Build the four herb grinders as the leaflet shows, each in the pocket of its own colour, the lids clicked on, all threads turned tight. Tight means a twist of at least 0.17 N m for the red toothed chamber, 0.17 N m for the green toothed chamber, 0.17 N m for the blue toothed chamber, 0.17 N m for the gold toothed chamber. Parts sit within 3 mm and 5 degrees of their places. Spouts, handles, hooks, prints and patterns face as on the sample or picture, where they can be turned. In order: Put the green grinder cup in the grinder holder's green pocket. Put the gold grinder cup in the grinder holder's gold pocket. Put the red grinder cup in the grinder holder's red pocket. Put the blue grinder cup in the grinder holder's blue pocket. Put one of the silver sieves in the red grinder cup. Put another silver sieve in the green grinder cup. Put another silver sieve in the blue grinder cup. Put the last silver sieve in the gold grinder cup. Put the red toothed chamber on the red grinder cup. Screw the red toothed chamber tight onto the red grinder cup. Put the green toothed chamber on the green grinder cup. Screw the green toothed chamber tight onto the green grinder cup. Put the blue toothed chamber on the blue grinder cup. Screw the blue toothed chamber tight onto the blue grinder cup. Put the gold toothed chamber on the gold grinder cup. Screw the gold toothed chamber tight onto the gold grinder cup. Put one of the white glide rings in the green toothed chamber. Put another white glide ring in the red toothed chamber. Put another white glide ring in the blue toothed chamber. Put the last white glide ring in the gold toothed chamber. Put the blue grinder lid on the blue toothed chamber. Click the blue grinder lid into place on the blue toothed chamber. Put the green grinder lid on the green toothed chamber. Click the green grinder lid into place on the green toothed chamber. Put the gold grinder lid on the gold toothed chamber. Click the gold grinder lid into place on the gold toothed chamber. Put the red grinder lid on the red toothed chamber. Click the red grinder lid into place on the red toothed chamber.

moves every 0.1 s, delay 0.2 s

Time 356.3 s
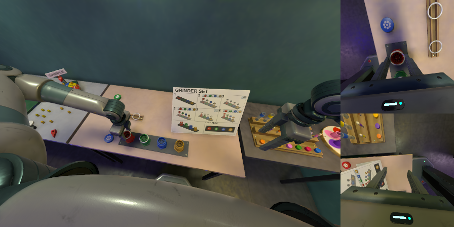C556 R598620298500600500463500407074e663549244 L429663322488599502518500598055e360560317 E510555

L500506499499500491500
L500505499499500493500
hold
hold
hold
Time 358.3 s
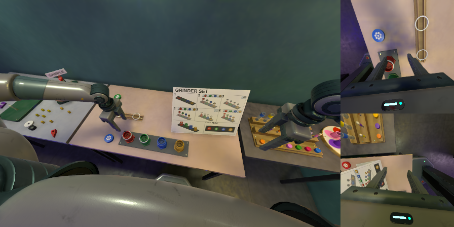C556 R598620298500600500463500407074e663549244 L418657340500600499518501598074e350553304 E510555

L469522549
L470524547e511505515
L473522542e514506518
L476521536
L484517526
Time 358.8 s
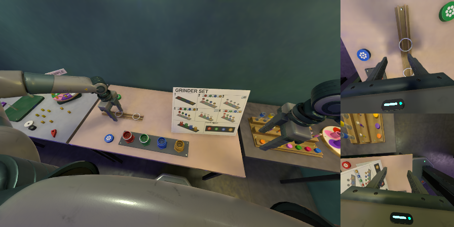C556 R598620298500600500463500407074e663549244 L403668363501600499518501598074e354555309 E510555

L490513516
L495507507
hold
hold
hold
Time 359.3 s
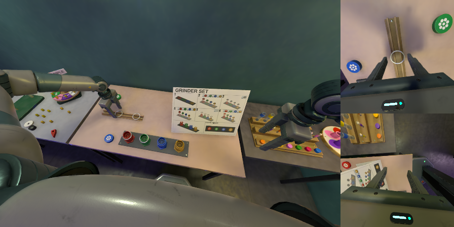C556 R598620298500600500463500407074e663549244 L399673369500600500518500598074e357557313 E510555

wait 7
L501504499
L502508499
L502510499
L501508499
L500504499
